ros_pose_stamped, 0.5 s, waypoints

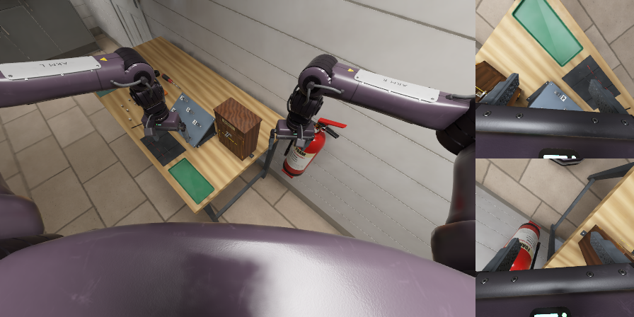R 488 -155 275, 0 0 -100, 0 100 0, 110. L 501 282 272, 0 0 -100, 0 100 0, 110. Base. Camera 124 5 801, 50 3 -87, 6 -100 0
right_pose: {position: {x: 0.4876, y: -0.1553, z: 0.2748}, orientation: {x: 0.000, y: -1.000, z: 0.000, w: 0.001}}
right_gripper: {position: 0.1100}
left_pose: {position: {x: 0.5009, y: 0.2825, z: 0.2721}, orientation: {x: 0.000, y: -1.000, z: 0.000, w: 0.001}}
left_gripper: {position: 0.1100}
base: {forward: 0.0000, left: 0.0000, turn_left: 0.000}

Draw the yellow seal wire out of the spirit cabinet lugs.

right_pose: {position: {x: 0.4870, y: -0.1546, z: 0.1931}, orientation: {x: 0.000, y: -1.000, z: 0.000, w: 0.000}}
left_pose: {position: {x: 0.5009, y: 0.2836, z: 0.1906}, orientation: {x: 0.000, y: -1.000, z: 0.000, w: 0.000}}
base: {forward: 0.0001, left: -0.0002, turn_left: 0.000}
